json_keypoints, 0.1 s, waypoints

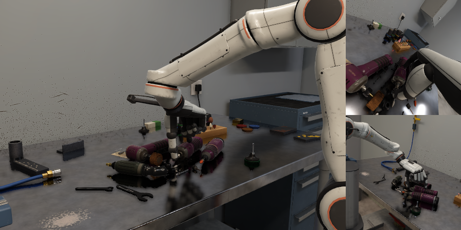R 169 -541 50, -17 -16 -97, -72 -65 23, 68, tips 22 6 177, 21 128 178, 9 62 105, -14 57 94, -31 55 84. Camera 586 364 347, -38 -90 -19, -92 39 1
{"arm": {"points": [189.2, -522.6, 166.8, 200.9, -513.0, 40.0, 137.5, -569.9, 60.0], "thumb": [21.7, 5.9, 177.0], "index": [21.3, 127.5, 178.3], "middle": [8.8, 61.9, 105.2], "ring": [-13.7, 56.8, 93.8], "little": [-30.6, 55.2, 84.2]}}

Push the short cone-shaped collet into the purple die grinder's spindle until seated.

{"arm": {"points": [189.0, -519.8, 154.4, 200.5, -510.3, 27.6, 137.5, -566.9, 47.5], "thumb": [21.4, 6.5, 176.7], "index": [21.4, 127.0, 178.4], "middle": [8.8, 62.0, 104.5], "ring": [-13.8, 56.9, 94.0], "little": [-30.3, 55.2, 84.2]}}
